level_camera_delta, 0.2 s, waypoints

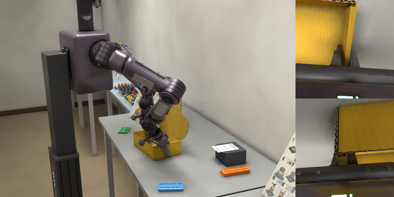R 73 786 1750, 42 88 22, -46 0 89, 9. L -30 782 1959, 0 100 0, -46 0 89, 13. Base. Camera 813, -1 27 96, 100 4 0

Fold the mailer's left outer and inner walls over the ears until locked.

R501506500502500497495 L501503499499501500487 B500500500
